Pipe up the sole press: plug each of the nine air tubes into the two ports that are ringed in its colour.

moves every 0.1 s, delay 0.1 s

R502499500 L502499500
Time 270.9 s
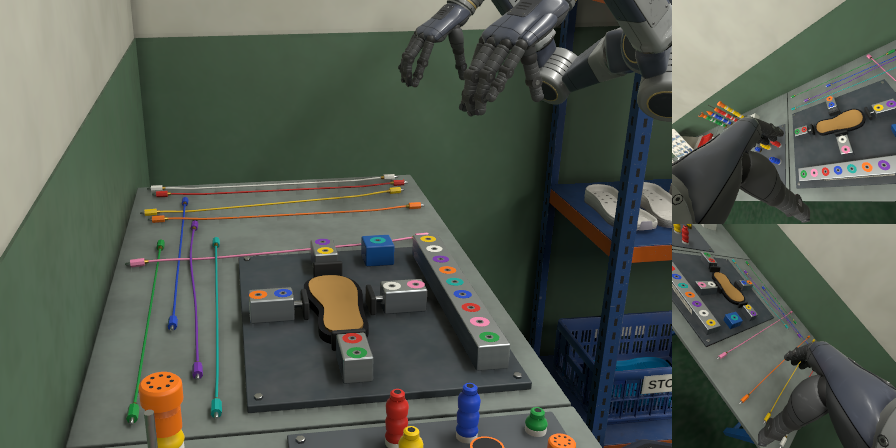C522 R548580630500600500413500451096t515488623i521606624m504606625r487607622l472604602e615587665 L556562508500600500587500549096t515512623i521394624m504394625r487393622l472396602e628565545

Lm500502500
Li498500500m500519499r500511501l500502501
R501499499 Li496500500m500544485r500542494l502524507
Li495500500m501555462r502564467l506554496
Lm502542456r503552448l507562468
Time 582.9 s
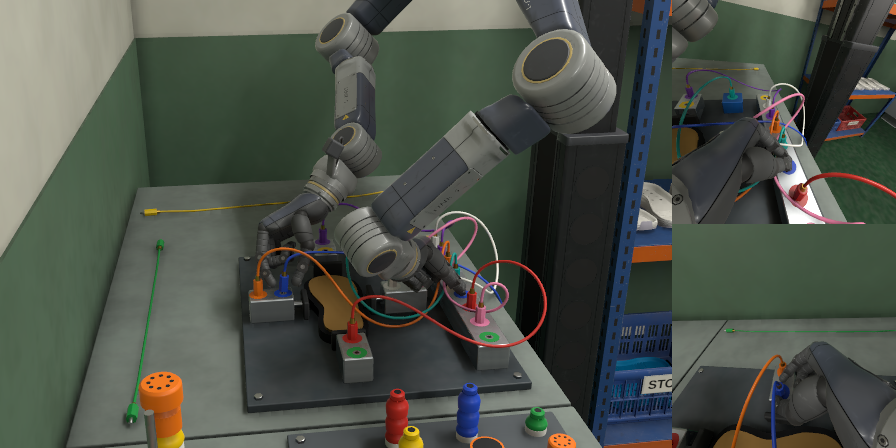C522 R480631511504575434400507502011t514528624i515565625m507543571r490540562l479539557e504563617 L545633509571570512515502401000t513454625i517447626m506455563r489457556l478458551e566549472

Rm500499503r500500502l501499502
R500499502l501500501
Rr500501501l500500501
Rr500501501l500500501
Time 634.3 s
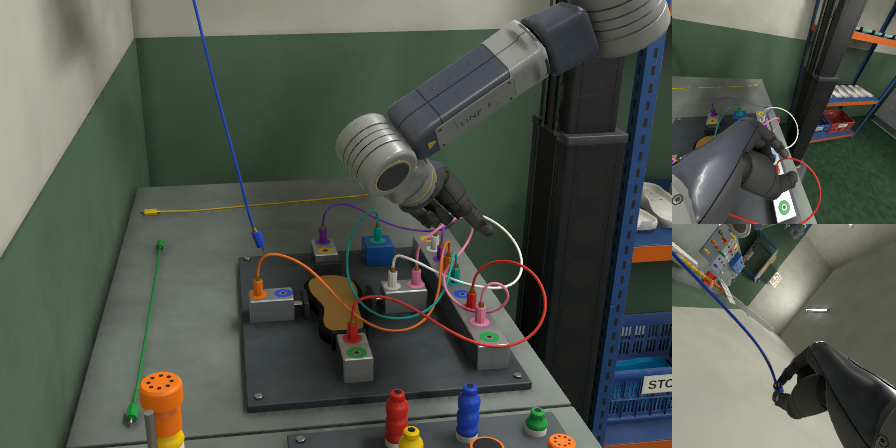C522 R441492509435492425576493435002t515535624i516558625m507545563r490543556l478542551e476516636 L546596482571570512515502401011t515472624i515435626m506456574r490460566l479461559e576525463

R504548501500513500500t501511496i502488496
R504548500500514500500t501509497i501490497
R503545502500514500500t501511497i502488496
R502542515501515499500t501510498i502490497
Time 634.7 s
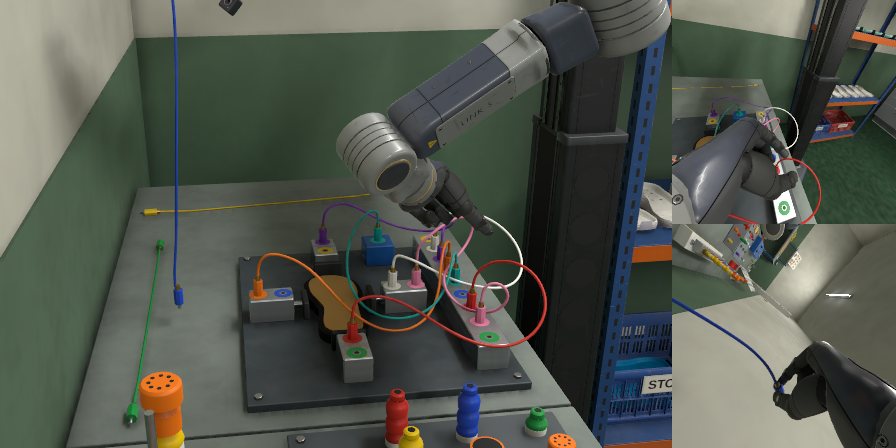C522 R441513509421494440561492421002t514535624i516559625m507545563r490543556l478542551e477521638 L546596483571570512515502401011t515472624i515435626m506456574r490460566l479461559e576525463

R499538530501516498500t501512497i502488496e500498514
R497532538501517497500t502514496i502486495
R496528539501517497500t502516495i502484494
R496526537501518496500t502517494i503482493
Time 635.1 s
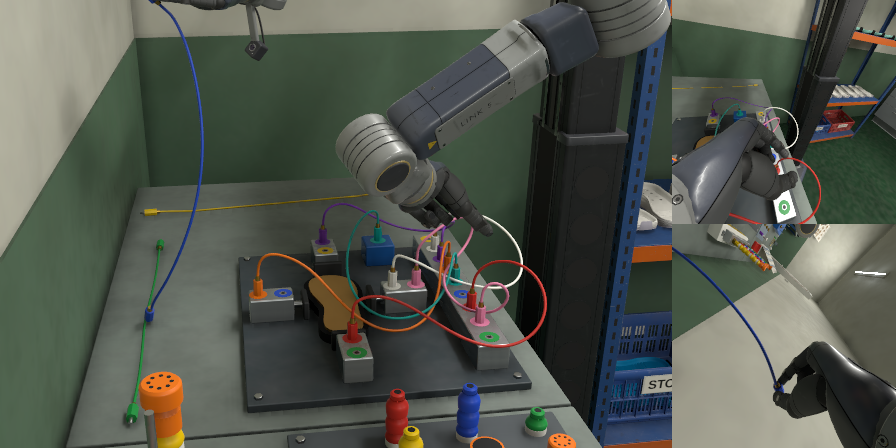C522 R440531520409496459541492409001t514535624i516559626m507545563r490543556l478542551e477522642 L546596482571570512515502401011t515472624i515435626m506456574r490460566l479461559e575525463

R496526535501518496500t503519493i504480492e502509507
R496527535501518496500e503512506
R496526536500518495500e505517506
R496526536500518495500e506519505
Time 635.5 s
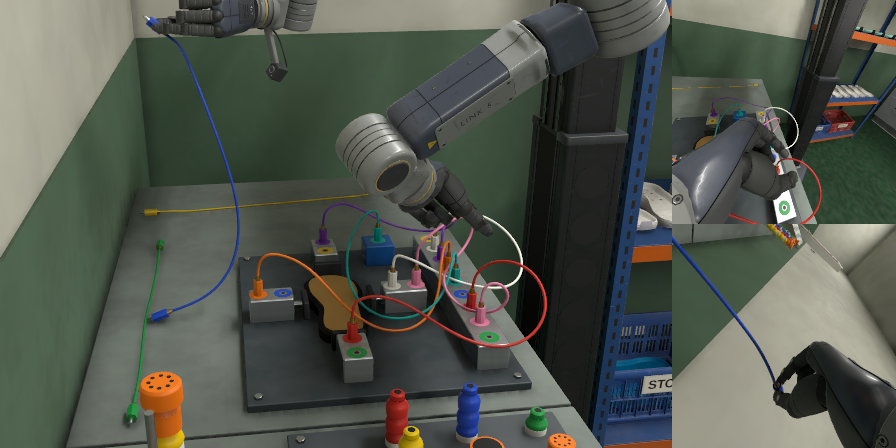C522 R437543536401503485515492401000t514536624i519558626m507545563r490543556l478542551e478527646 L546596483571570512515502401011t515472624i515435626m506456574r490460566l479461559e575525463

R496526536500517495500e507520504
R495526536499517495500e507519504
R495527535499517495500t506515495i498484493e507518503
R495527534498517495500t506513496i498485494e508519502
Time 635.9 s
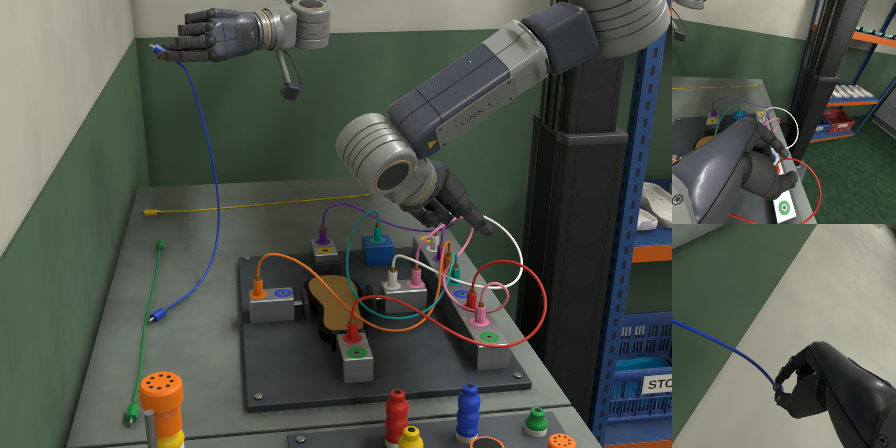C522 R435555553401511511488491401000t512537624i521558626m507545563r490543556l478542551e481535650 L546596483571570512515502401011t515472624i515435626m506456574r490460566l479461559e575525463

R495527535498518495500t507511496i499487495e509519502
R495528536498518494500t505508497i500492497e509518502
R494528535497517494500t503509497e510517502
R494528534497517495500e510517502
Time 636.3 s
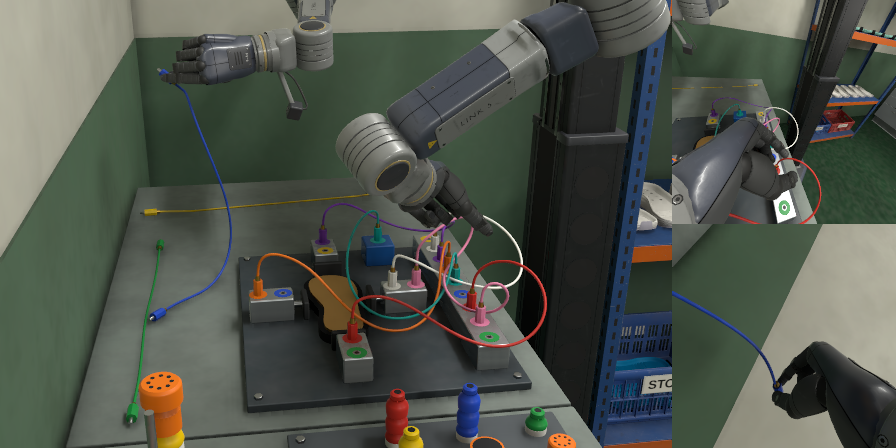C522 R432568569409519536462491408002t516535624i516558625m507545563r490543556l478542551e485543651 L546596482571570512515502401011t515472624i515435626m506456574r490460566l479461559e575525463

R494527534497517495500t500509497e510516501
R494527534496517495500e510515501
R494527534496517496500e510514500
R494528534495517496500e509514500
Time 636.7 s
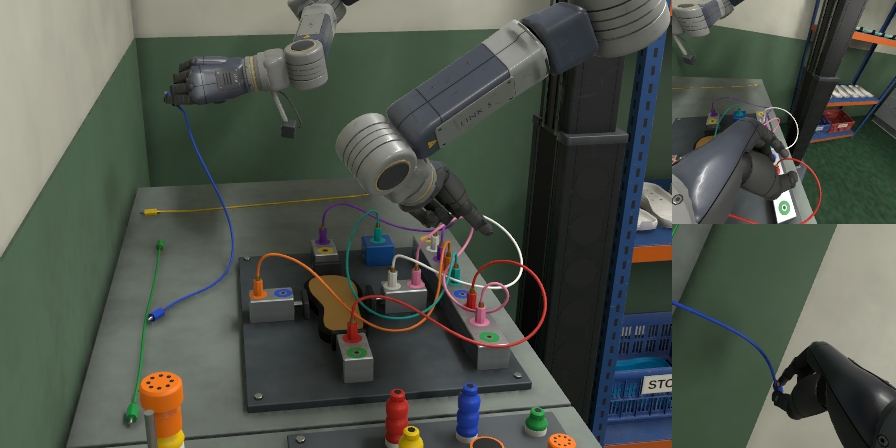C522 R429582586424529559437490423002t516535624i516558625m507545563r490543556l478542551e491552652 L546596483571570512515502401011t515472624i515435626m506456574r490460566l479461559e575525463

R494528533495516496500e509513500
R494529534495516496500e509512500
R494530535494516496500e509511499
R493532536493516496500e509510500
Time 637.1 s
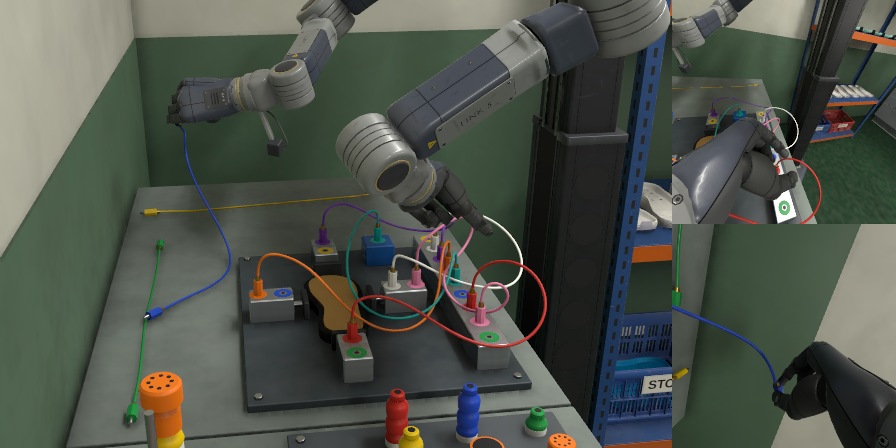C522 R427594599441537571421490439002t516535624i516558625m507545563r490543556l478542551e494556653 L546596483571570512515502401011t515472624i515435626m506456574r490460566l479461559e575525463

R493533537493515496500t499509497e509509500
R494534536493514497500e509509501
R494534536492513498500t500511497i502489497e508508501
R494534536492512498500t501509498i502491497
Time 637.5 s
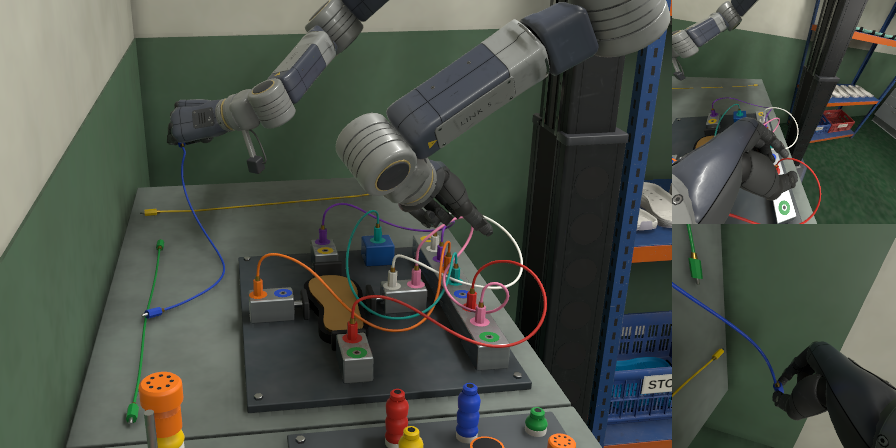C522 R424609615461548579409490460002t514535624i516558625m507545563r490543556l478542551e498560653 L546596483571570512515502401011t515472624i515435626m506456574r490460566l479461559e575525463

R494533535491512498500t501510498i502490497
R495535534491510498500t502512497i502488496
R496536532492508498500t502514495i502487495
R497536528493506499500t502516494i502484494
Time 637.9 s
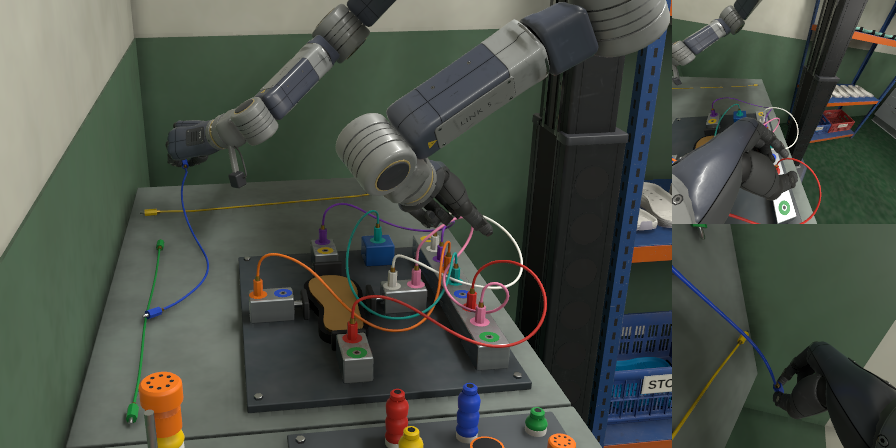C522 R421625630476559577403489479002t514535625i517558626m507545563r490543556l478542551e502563654 L546596483571570512515502401011t515472624i515435626m506456574r490460566l479461559e575525463

R497535522494503499500t502517494i502482493
R498532517495500499500t503519493i503481492
R500527512496500500500
R501515506
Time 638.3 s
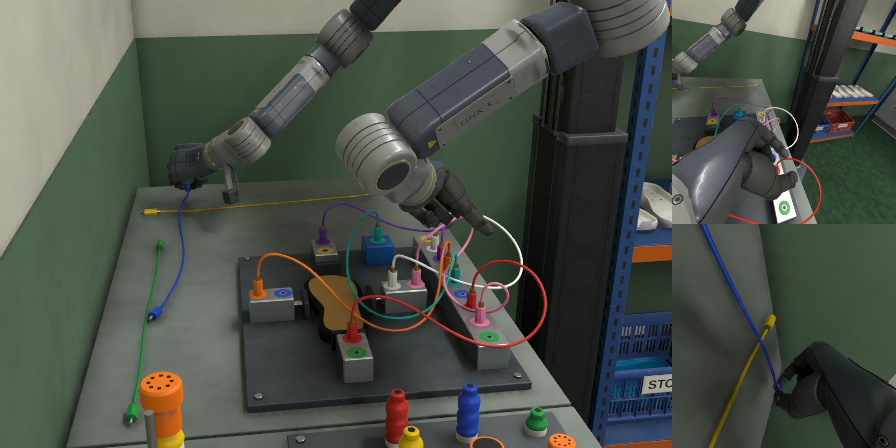C522 R420641640482566573402490485001t513536624i516558625m507545563r490543556l478542551e503565651 L546596483571570512515502401011t515472624i515435626m506456574r490460566l479461559e575525463

R501504502
Rt504513496i499487495
Rt505511497i499489496
Rt505508498i499492497
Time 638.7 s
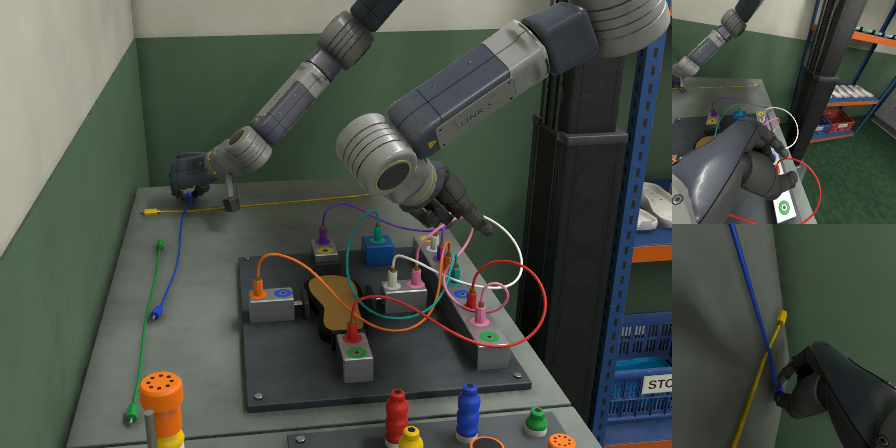C522 R420645641482567572402489486000t512536624i518558625m507545563r490543556l478542551e503566650 L546596482571570512515502401011t515472624i515435626m506456574r490460566l479461559e575525463

hold
Rt503509497
hold
hold
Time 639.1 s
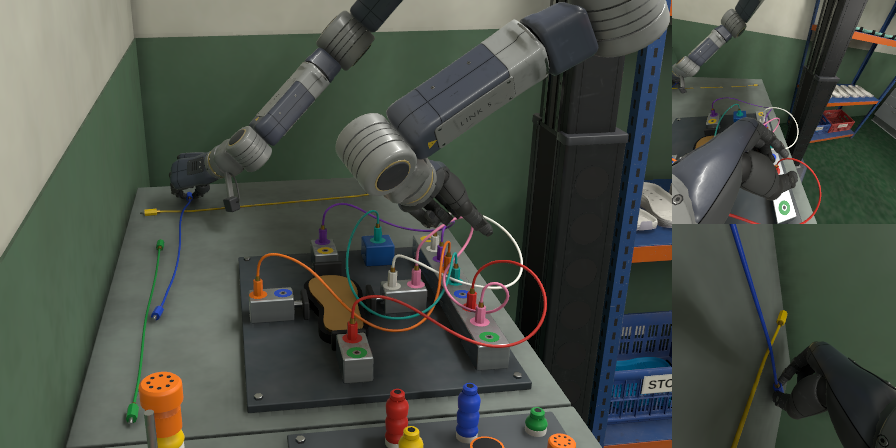C522 R420645641482567572402489486002t514535624i516558625m507545563r490543556l478542551e503566650 L546596483571570512515502401011t515472624i515435626m506456574r490460566l479461559e575525463

hold
R507498513499503500500
R515496526499506500500e509502524
R524497530499508500500
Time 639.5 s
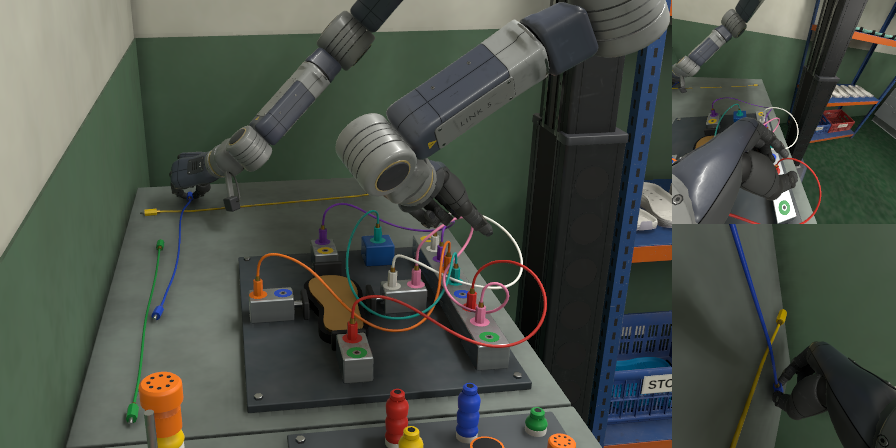C522 R421645643484567572401489487002t515535624i516558625m507545563r490543556l478542551e504566651 L546596482571570512515502401011t515472624i515435626m506456574r490460566l479461559e575525463

R530499527499509500500
R535499523500510500500t501511497i501491497
R537499520500510500500t501513496i501489496
R538500516500509500500t502514495i502487495
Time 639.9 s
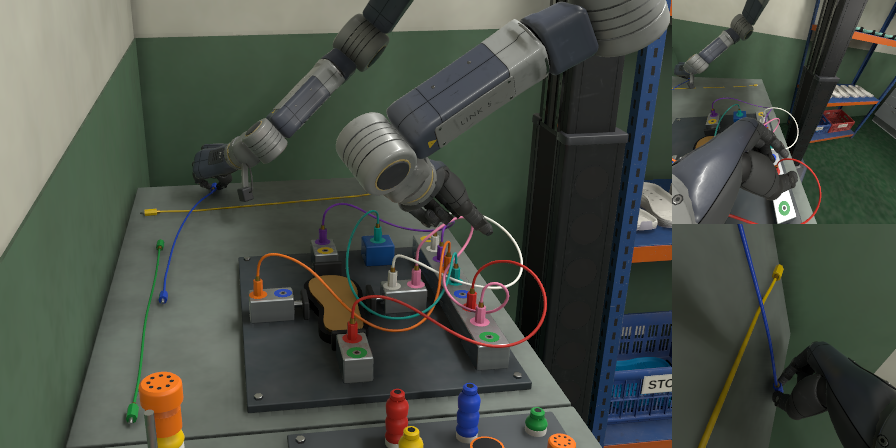C522 R433644655493568573401489500002t515535624i516558625m507545563r490543556l478542551e513570662 L546596483571570512515502401011t515472624i515435626m506456574r490460566l479461559e576525463

R538501514501508500500t502516495i503485495e524507510
R535502511501507500500t502518494i503483494
R530503509500506499500t502519493i503481493
R519502505500504499500t502516494i502484493
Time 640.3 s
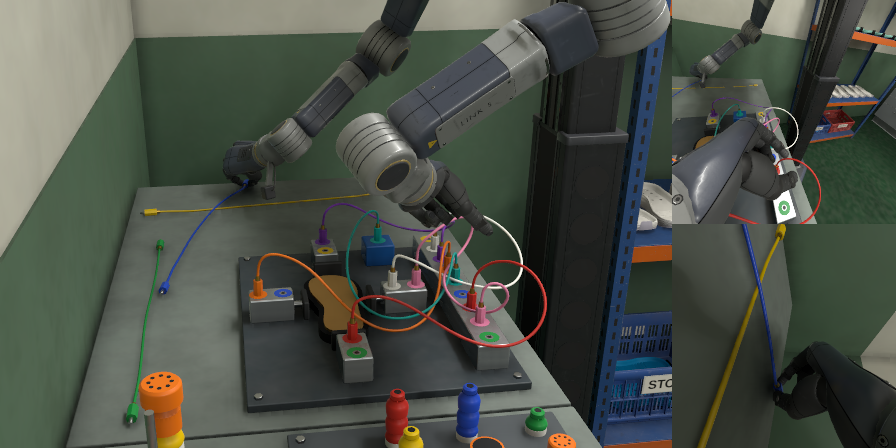C522 R449645661502568573401489512001t514536624i517558626m507545563r490543556l478542551e524573668 L546596483571570512515502401011t515472624i515435626m506456574r490460566l479461559e575525463

Rt502510497i501490496
Rt502508498i500492497
hold
hold
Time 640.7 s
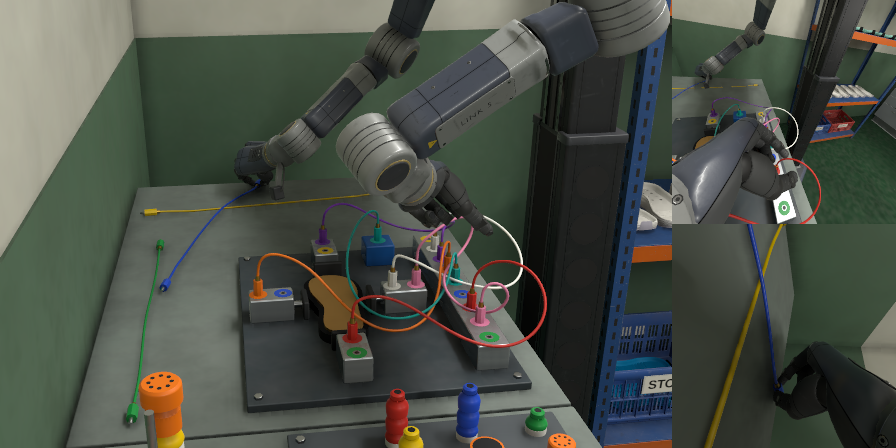C522 R454645662505568573402490516002t514535624i516558625m507545563r490543556l478542551e528574668 L546596483571570512515502401011t515472624i515435626m506456574r490460566l479461559e575525463

hold
R501500501
R501501502
hold
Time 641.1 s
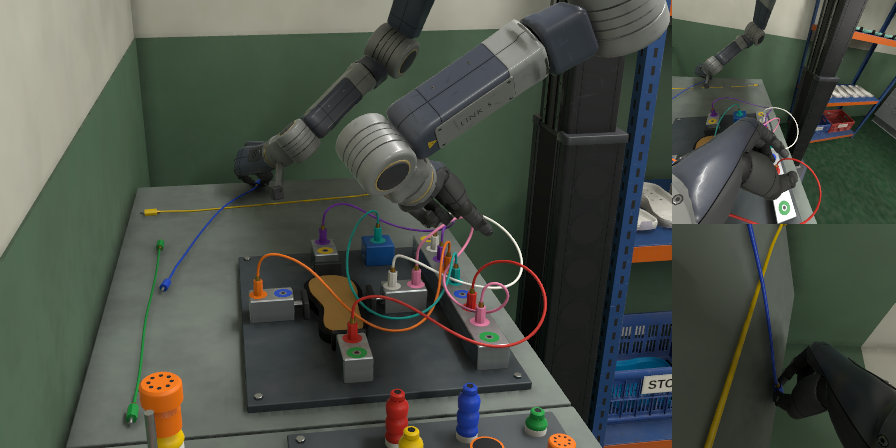C522 R454645662505568573402490516002t514535624i516558625m507545563r490543556l478542551e528574668 L546596483571570512515502401011t515472624i515435626m506456574r490460566l479461559e575525463

hold
Rt502511497i501490497
Rt503513496i502488496
R503500502500501500500t503515495i502486495
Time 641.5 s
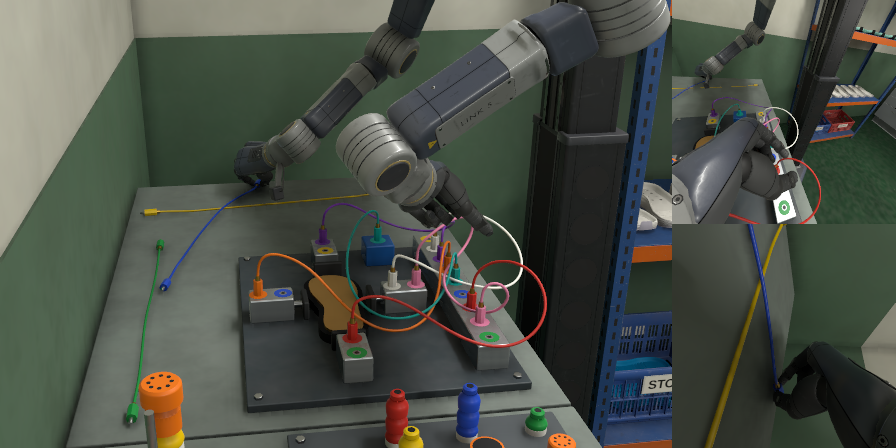C522 R454646662505568573402490516002t514535624i516558625m507545563r490543556l478542551e528574668 L546596482571570512515502401011t515472624i515435626m506456574r490460566l479461559e575525463

R514499505500503500500t504517494i503484494
R525498507500506500500t504518493i503482492
R530498507500508501500t503512496i502487495
R533499506500508501500t502510497i501489496e518503504
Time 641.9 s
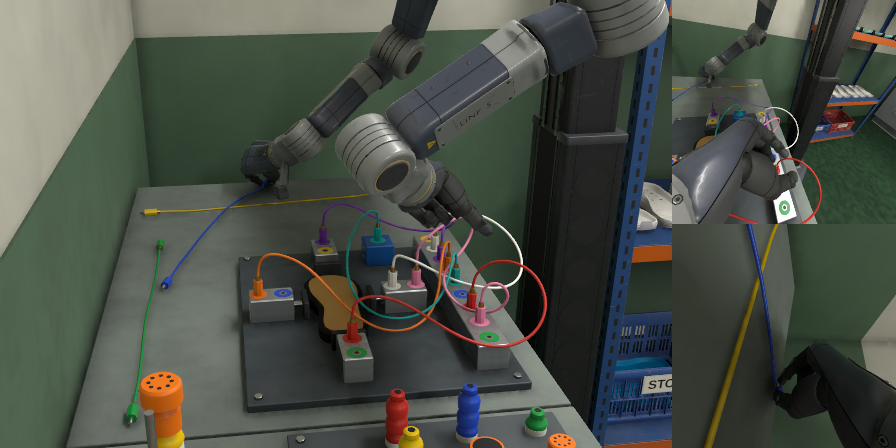C522 R459645664508568573403490520001t514536624i517558625m507545563r490543556l478542551e532575669 L546596483571570512515502401011t515472624i515435626m506456574r490460566l479461559e575525463

R534499506500508500500t501508498i500492498
R534500506500508499500t501510497i500491497
R534501505500508499500t501512496i501489496
R533501505500507500500t502514495i503487495
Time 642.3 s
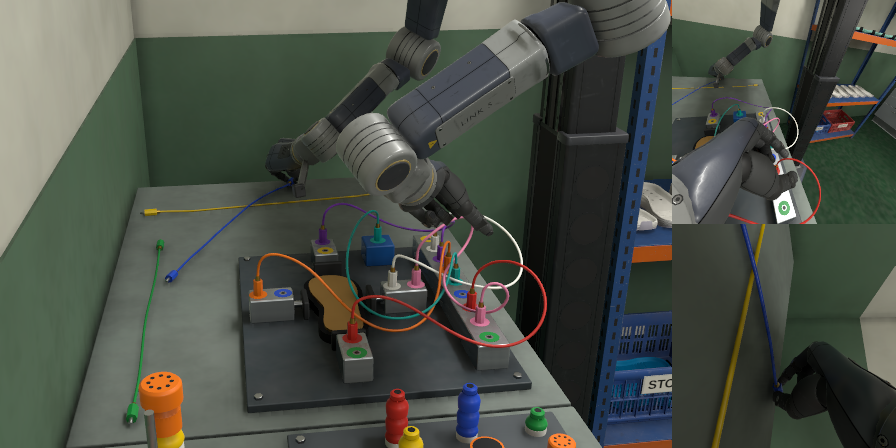C522 R474645666517568571406489532002t514535624i516558625m507545563r490543556l478542551e540576671 L546596483571570512515502401011t515472624i515435626m506456574r490460566l479461559e575525463

R530501504500506500500t502516494i503485494
R526502503500505500500t502518494i503483494
R515502501t502519493i502481492
R505502501500501499500
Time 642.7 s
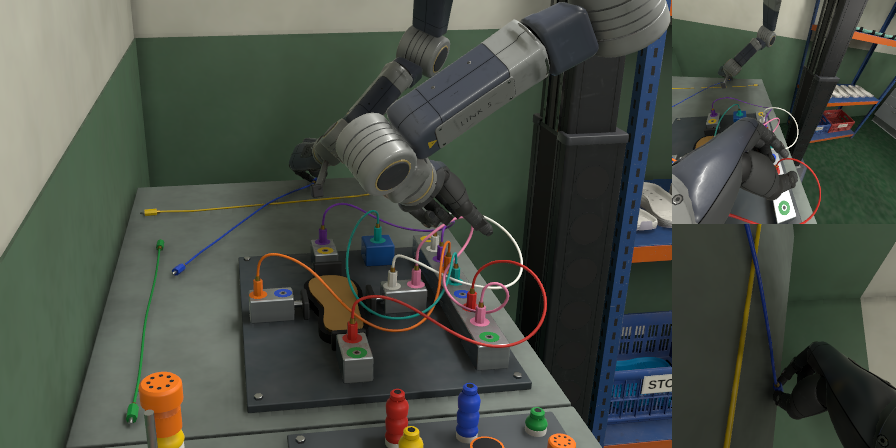C522 R487645668522568570409489540001t514536624i517558625m507545563r490543556l478542551e545575674 L546596483571570512515502401011t515472624i515435626m506456574r490460566l479461559e575525463

Rt504518493
hold
R501501501
Rt502509497i502490497 L499499506499497503500
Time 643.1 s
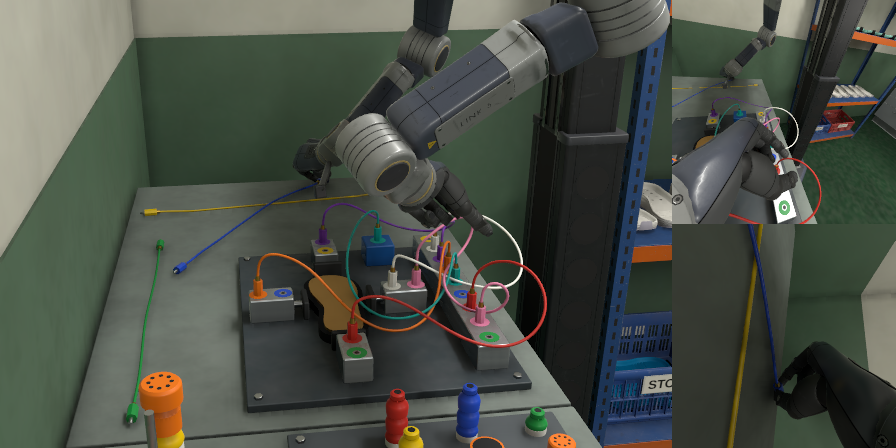C522 R488646668523568570409489541000t513537624i516558625m507545563r490543556l478542551e545575674 L546596482571570512515502401011t515472624i515435626m506456574r490460566l479461559e575525463

Rt499500500i500499500 L494498514498493509500
R500499501t500499500i500501500 L490498520498490514500
R500494501t500497500i500503500 L486498523497489515500e525500505
R500491501501499500500t500497500i499503500 L482499524497489515500e521500505
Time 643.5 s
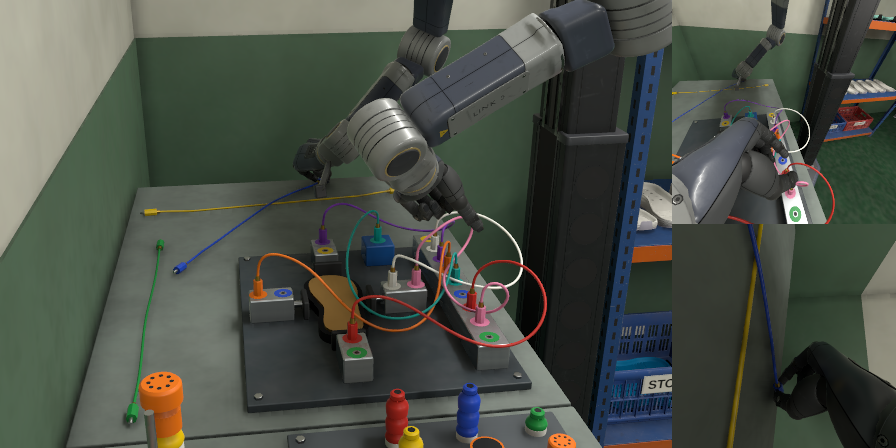C522 R488645668524568569409490541003t513535624i516560626m507545563r490543556l478542551e545575674 L543596487561578517524502403011t515472624i515435626m506456574r490460566l479461559e582525464

R500491501t500495500i499505500m500500502r500499502l500499501 L479499524496490515500e520504506
R500492500501499499500t501495500m500497504r500497503l501498505 L476499524496489515500e518507507
R500492500m500500505r500498506l501499504 L475499524495489514500
R500494500t502498500m500498505r500499504l501498504 L474500524495489514500
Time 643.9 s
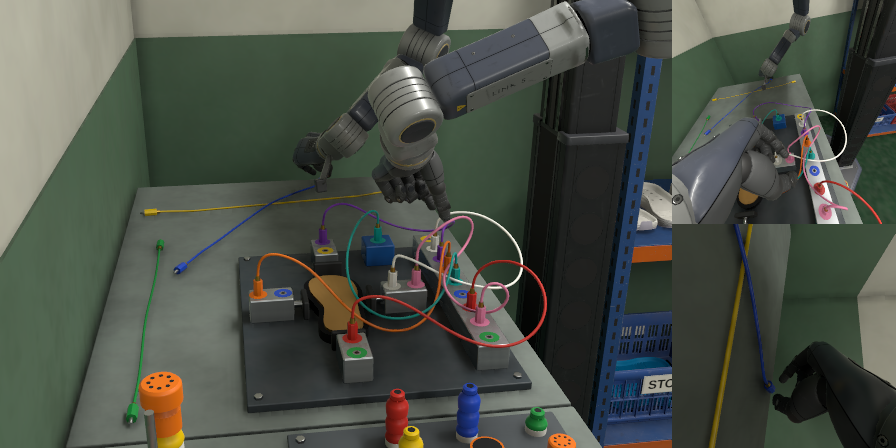C522 R488642668523567571409490540009t513530624i515564626m507544564r490541558l478540552e545575676 L532596498539590519539503408011t515472624i515435626m506456574r490460566l479461559e591527467

Rm500500507l500499504 L473501523494489514500
Rr500500502l500499504 L471501523493489514500
R501500501m499501504r500500502l500501503 L470500523493489514500
Rr500500502l501500502 L469501522493489513500e499507502
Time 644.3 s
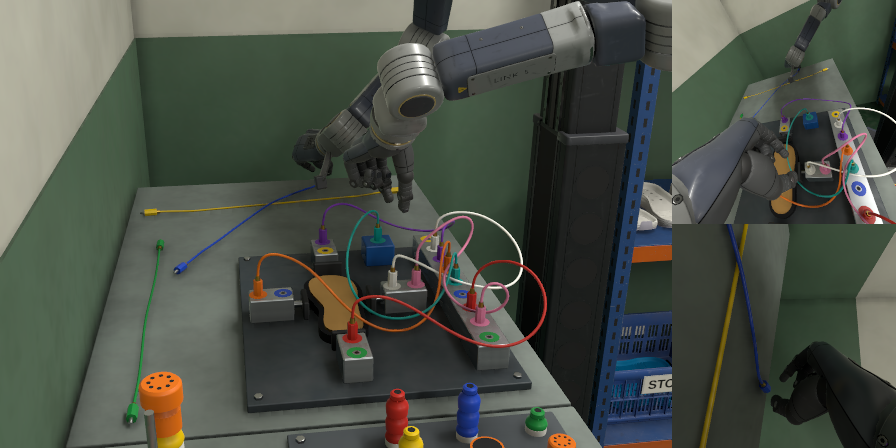C522 R488640668523567571409490540011t515528624i515566626m507543572r490540562l478539558e545574676 L519597507517597515553504415011t515472624i515435626m506456574r490460566l479461559e595531470

Rm500500501r500500502 L469501522492490513500e493505499
Rm500500501r500500502 L469502522491490513500
Rr500500502 L468502521491489513500
L468502521491489512500
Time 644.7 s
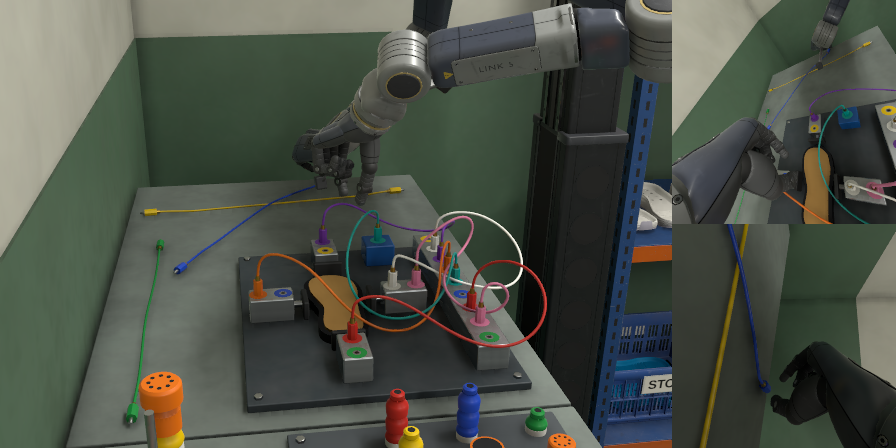C522 R488640668523567571409490540011t515528624i515566626m506543574r490540565l479539560e545574676 L502598517494600501566505425011t515472624i515435626m506456574r490460566l479461559e590535469

L468502522490490512500
L467503521490490512500
L467504520489489511500
L467504520488489511500
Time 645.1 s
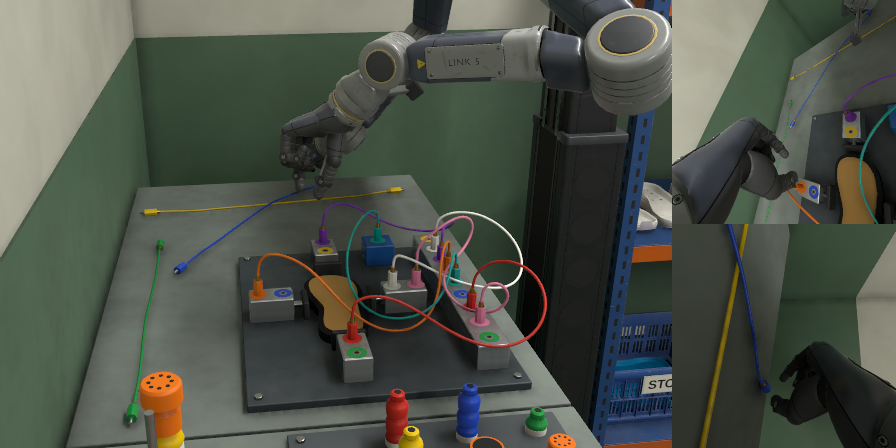C522 R488640668523567571409490540011t515528624i515566626m506543574r490540566l479539560e545574676 L488599524480597488575507434011t515472624i515435626m506456574r490460566l479461559e583546472

L467505520488489510500
L467506520487489510500
L467507520487489509500
L470507519488489508500e479535556
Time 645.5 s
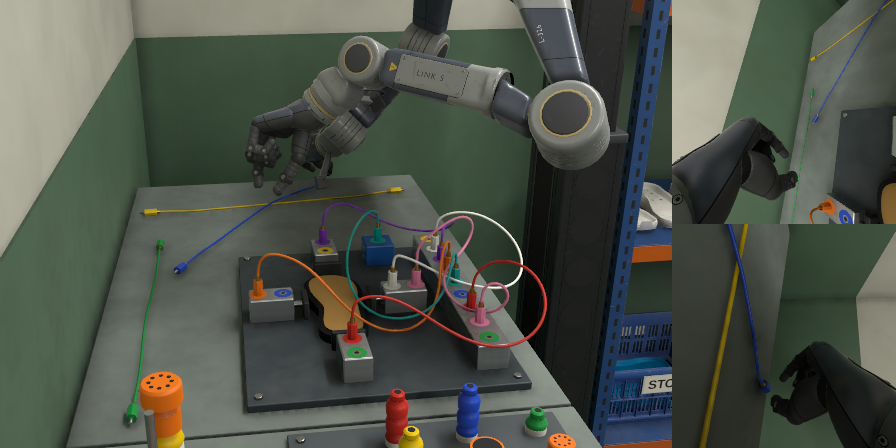C522 R488640668523567571409490540011t515528624i515566626m506543574r490540566l479539560e545574676 L472600532469589467583509446011t515472624i515435626m506456574r490460566l479461559e572568490

L474508517489491507500e484526553
L478508516489492505500e484517545
L480510515490493504500e477508527
L481512515491493504500e468500510
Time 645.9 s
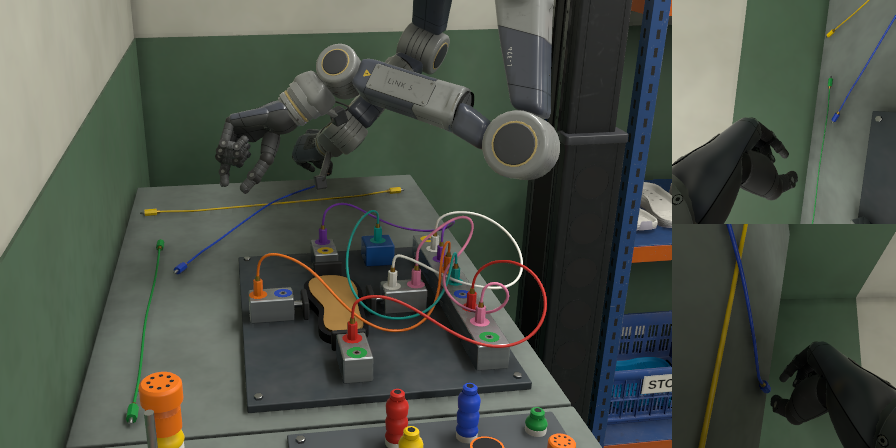C522 R488640668523567571409490540011t515528624i515566626m506543574r490540566l479539560e545574676 L459602539466579449590510457011t515472624i515435626m506456574r490460566l479461559e563580512

L480511514491494504500
L478511516492494504500
L472516519492494504500
L468522524493495503500
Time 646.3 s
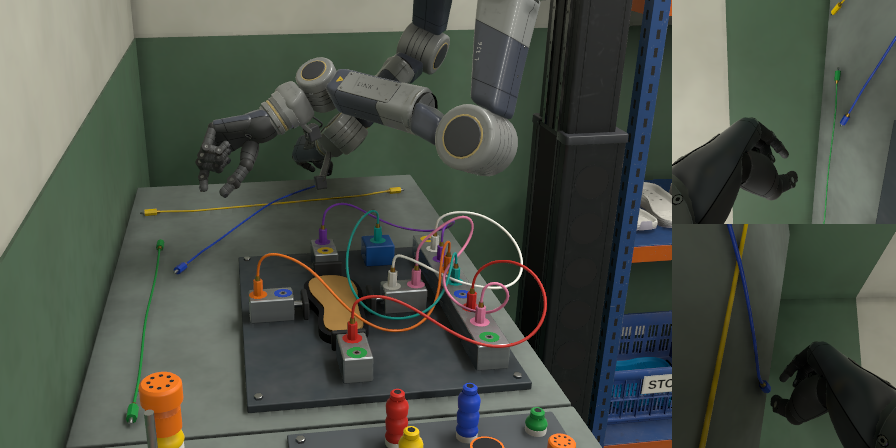C522 R488640668523567571409490540011t515528624i515566626m506543574r490540566l479539560e545574676 L450607545468570436593510464011t515472624i515435626m506456574r490460566l479461559e547578515

L469529524496497502500
L474535521
L483542514
L492545507
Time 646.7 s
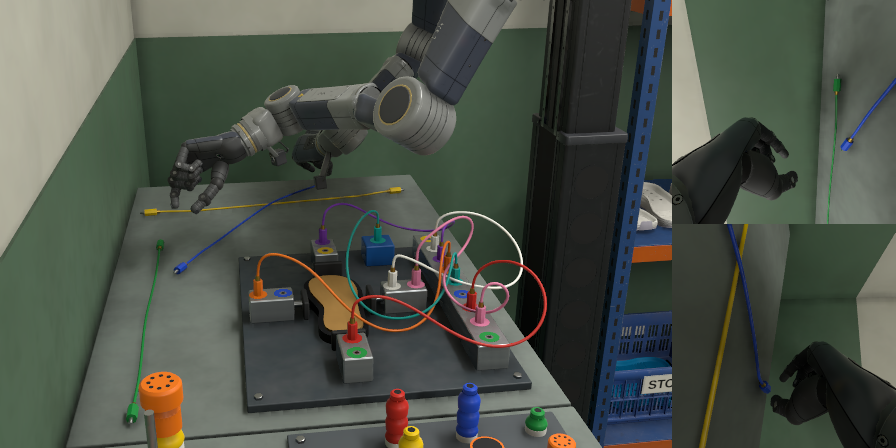C522 R488640668523567571409490540011t515528624i515566626m506543574r490540566l479539560e545574676 L436619554470564429595510469011t515472624i515435626m506456574r490460566l479461559e527572524

L498544502
L500539500
L501523499
hold
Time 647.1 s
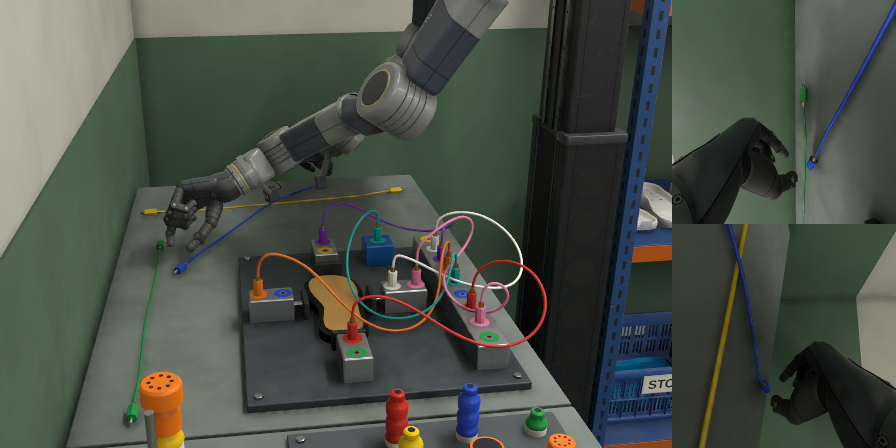C522 R488640668523567571409490540011t515528624i515566626m506543574r490540566l479539560e545574676 L433639556470564429594510469011t515472624i515435626m506456574r490460566l479461559e522569536

hold
hold
hold
hold
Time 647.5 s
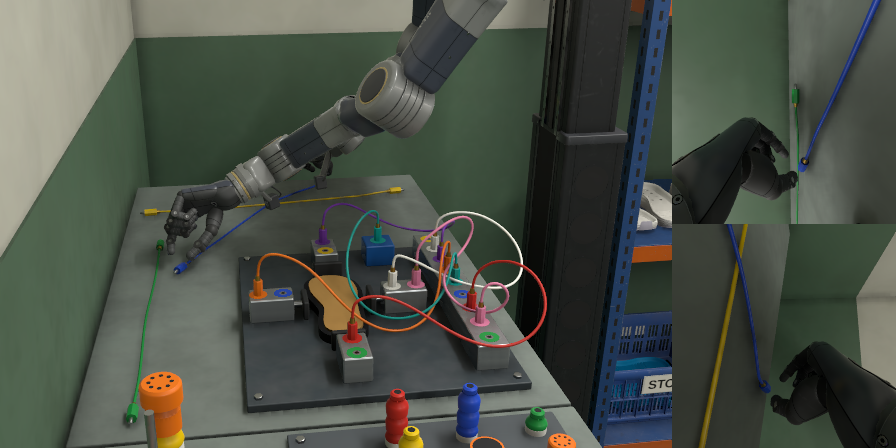C522 R488640668523567571409490540011t515528624i515566626m506543574r490540566l479539560e545574676 L433640556470564430594510469011t515472624i515435626m506456574r490460566l479461559e522569536

R501499498 L501499498
hold
R501499498
hold
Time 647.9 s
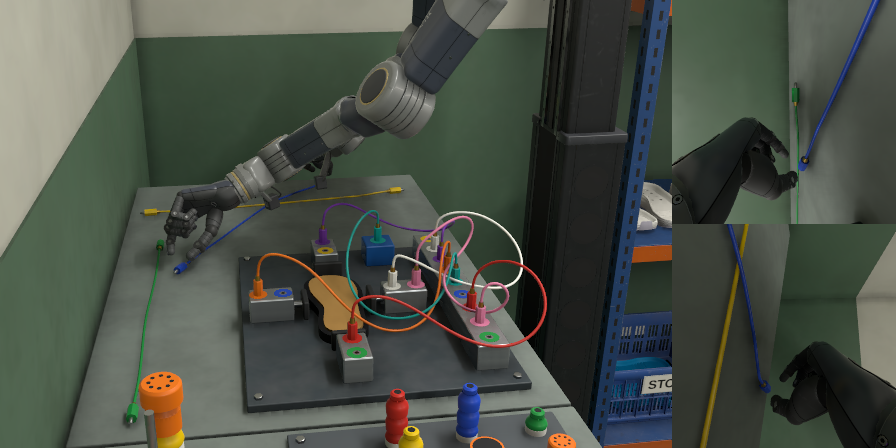C522 R488640667523567571409490540011t515528624i515566626m506543574r490540566l479539560e545574676 L433640556470564430594510468011t515472624i515435626m506456574r490460566l479461559e522569535

hold
R502501499500495500500t500501501i500498500 L502510500t500498500i500502500
R502503498500489500500t500503500i501495499 L502519500500501501500t500495499i501506499m500500499
R502504498500487501500t501509498i502489497m500500498r500500498l500501498 L501517500t500499500i500502500m500501500
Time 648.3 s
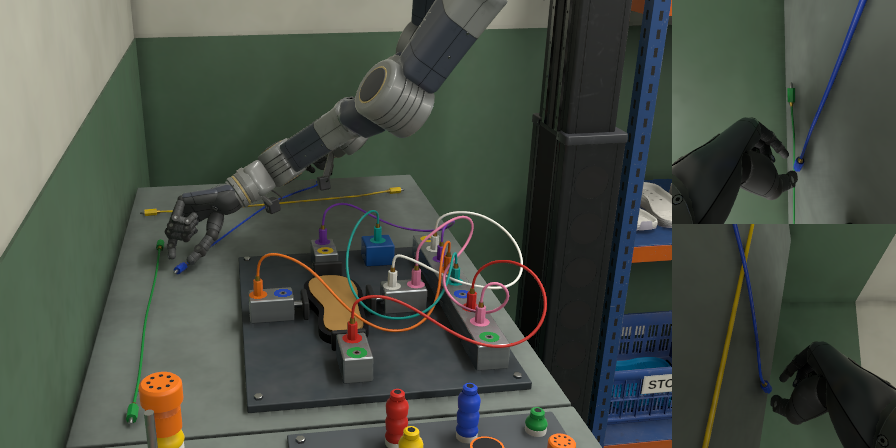C522 R488641667519567572407490534010t515529625i515565626m506543574r490540566l479539560e545574677 L433643556469564430594510468010t515471624i515436626m506456574r490460566l479461559e522569537

R503505498500488501500t500501500i500499500m500500501r500500501l500501500 L501511500t499500500
R503507499500493500500m500500501r500500501 L501505499m500500501
R501509499l500500501 Lt504501501
R500510498
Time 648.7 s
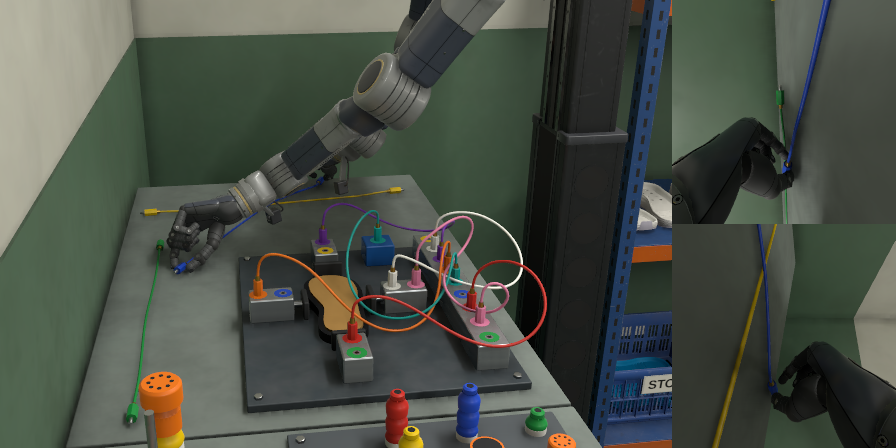C522 R488644667509567574403489521006t515531624i515562625m506543574r490540566l479540559e543570682 L433646557468563430594511467007t511469624i515438626m506457574r490460566l479461559e521568542

R500509498 Lt506501501
R501505499 Lt507501501
R501503500500500500500 L502503498t508501501
Rt505499501
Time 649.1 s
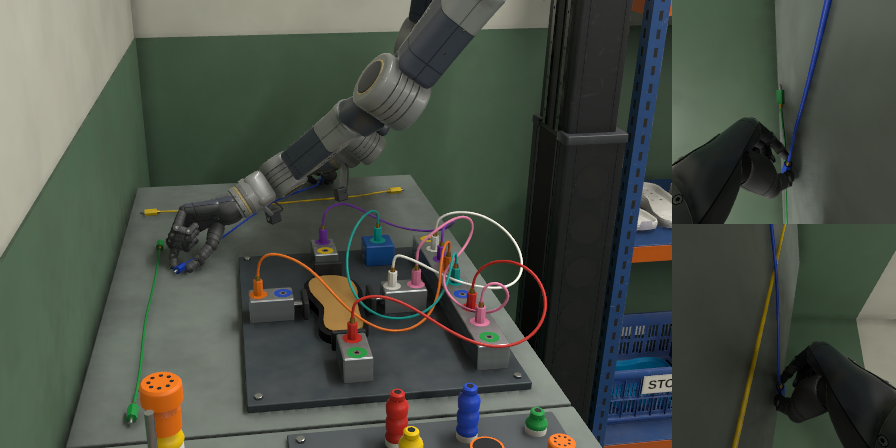C522 R488646666509567574403490521007t511531624i515563626m506543575r490540566l478540560e543572680 L433646556468564430594511467007t511469624i515437626m506456575r490460566l479461559e521568542

Rt506499501 Lt509502501
Rt507499501 Lt510502501
R501502503t508498501i500501500 Lt511503501
R501502505t509498501
Rt510498500 Lt512503501
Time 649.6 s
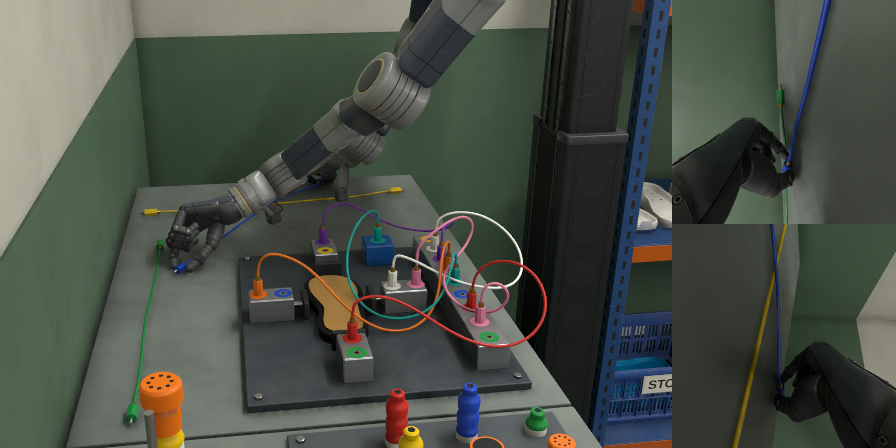C522 R488646666509566574403490521007t511531624i515563626m506543575r490540566l478540560e543572680 L433646556468563429594511467007t512469624i515437626m506456575r490460566l479461559e521568543

Lt512503500
Rt511498500 Lt513503500
Rt511498501
Lt513502501
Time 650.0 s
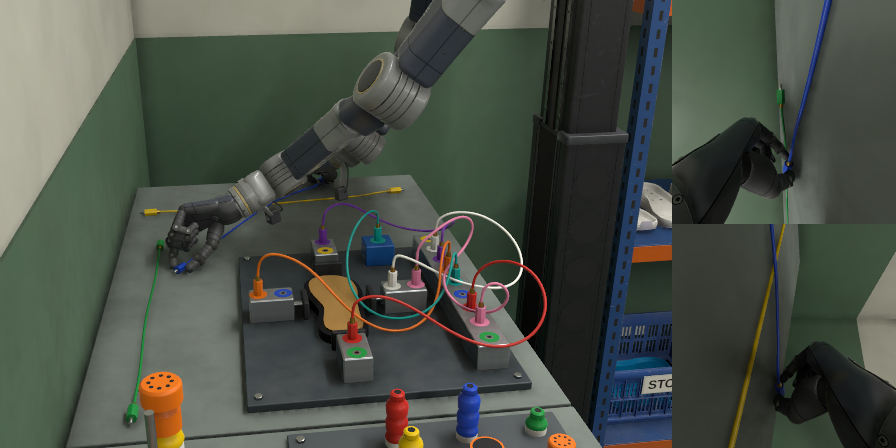C522 R488646667509566574403490521007t512531623i515563626m506543575r490540566l478540560e543571680 L433646556468563429594511467007t512469624i515437626m506456575r490460566l479461559e521568543

Rt505502501i500495500 Lt506497501i501506500
Rt503503501 Lt503497501
R501503501t503504501i501494500 Lt503496501i501507500
Rt504505501i501494500 Lt503495500i500507499
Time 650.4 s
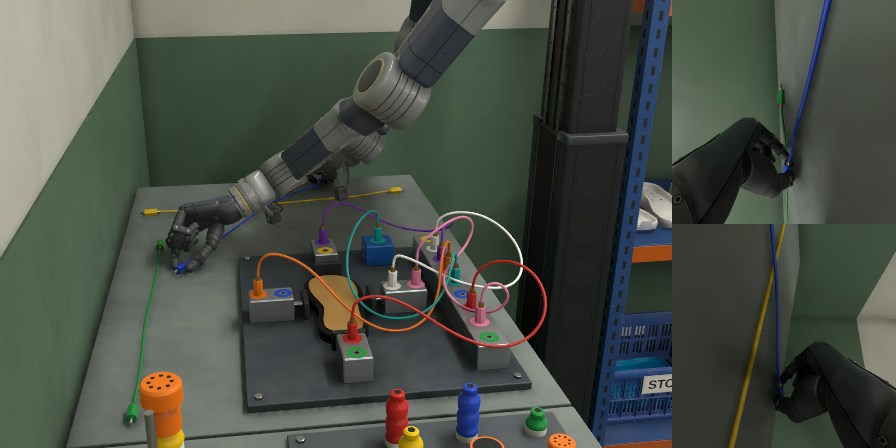C522 R488646667509566574403490521005t511532624i515560626m506543575r490540566l478540560e543571680 L433646556468563429594511467005t512468624i516441626m506456575r490460566l479461559e521568543

Rt504506500i501493500 Lt504498500i501504499
Rt504506498i501493498m500500499r500500499 Lt505492498i502509497m500500499r500500499l500500499
Rt505513496i502488495m500500497r500500497l501500498 Lt505485495i503515494m500500497r500500497l500500497
Rt505518493i503482492 Lt505482494i503519492
